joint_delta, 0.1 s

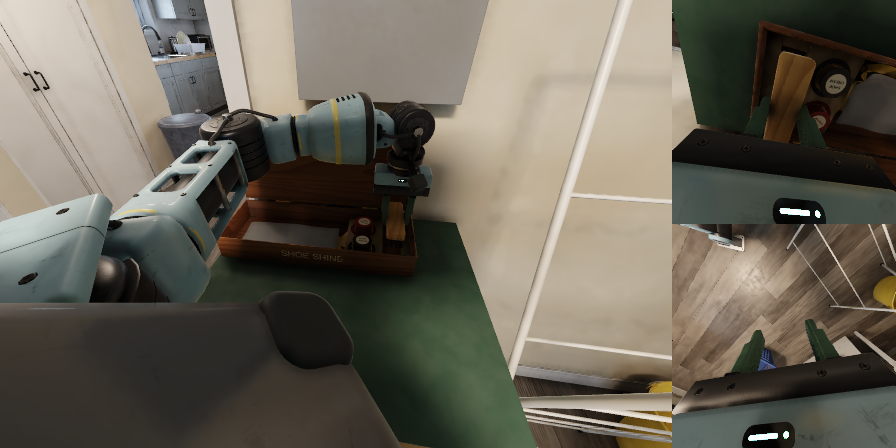R joints 123 63 -72 127 -78 104 -47, 402 -279 150, 0 0 -100, 93 37 1, 58. L joints 129 65 -92 89 -87 94 -103, 536 446 97, 1 0 -100, -80 60 0, 37. Torso joints 330. Base. Head 61 36. Camera 180 77 445, 38 71 -59, 88 -48 0

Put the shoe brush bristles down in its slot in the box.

L480505497505493480499463 B500500500 E500500
